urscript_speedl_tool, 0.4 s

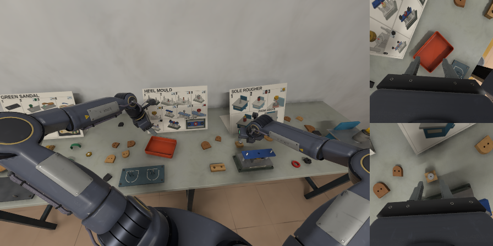R 344 614 480, 7 93 37, 99 -1 -16, 42. L -172 531 481, 31 94 16, 45 0 -89, 58. Base. Camera 710, 0 71 71, 100 0 0

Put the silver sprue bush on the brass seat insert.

speedl(in_tool([0.001, -0.004, 0.107, 0.02, -0.01, 0.01]), a=5) # right
rq_move(158) # right
speedl(in_tool([0.000, 0.000, 0.000, 0.00, 0.00, 0.00]), a=5) # left
rq_move(121) # left
set_base([0.000, 0.000, 0.000])
